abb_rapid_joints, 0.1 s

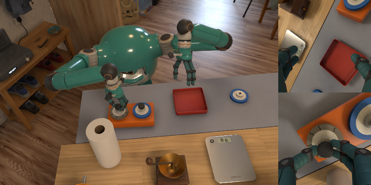R joints 136 63 -67 100 -65 107 -160, 469 -121 1006, 0 0 -100, 60 80 0, 22, tips 0 -20 145, 12 19 146, -12 19 146. L joints 126 82 -38 116 -78 105 -97, 473 201 1105, 51 -17 -85, -85 -29 -45, 108, tips 0 63 145, 12 -62 147, -12 -62 147. Torso joints 318. Base. Camera 1276 -93 1980, -66 7 -75, 20 98 -9
T_ROB_R: MoveAbsJ [136.3,63.4,-67.4,100.3,-65.4,106.6,-160.4], vmax, fine, tool0;
T_ROB_R: g_MoveTo 22.1;
T_ROB_R: Set_thumb [0.0,-20.2,144.7];
T_ROB_R: Set_index [11.5,18.7,145.8];
T_ROB_R: Set_middle [-11.5,19.2,146.0];
T_ROB_L: MoveAbsJ [126.5,82.1,-38.0,115.8,-78.3,104.5,-97.1], vmax, fine, tool0;
T_ROB_L: g_MoveTo 107.6;
T_ROB_L: Set_thumb [0.0,62.9,145.3];
T_ROB_L: Set_index [11.5,-61.8,147.0];
T_ROB_L: Set_middle [-11.5,-61.8,147.0];
Set_torso [318.1];
Set_base [0.0,0.0,0.0];

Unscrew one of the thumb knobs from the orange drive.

T_ROB_R: MoveAbsJ [136.3,63.0,-67.1,100.0,-65.5,106.8,-161.9], vmax, fine, tool0;
T_ROB_R: g_MoveTo 8.1;
T_ROB_R: Set_thumb [0.0,-14.2,142.7];
T_ROB_R: Set_index [11.5,13.7,144.8];
T_ROB_R: Set_middle [-11.5,14.2,145.0];
T_ROB_L: MoveAbsJ [126.4,82.2,-38.0,115.9,-78.3,104.5,-97.1], vmax, fine, tool0;
T_ROB_L: g_MoveTo 107.8;
T_ROB_L: Set_thumb [0.0,63.5,146.0];
T_ROB_L: Set_index [11.5,-62.2,146.9];
T_ROB_L: Set_middle [-11.5,-62.2,146.9];
Set_base [-0.1,0.2,0.0];
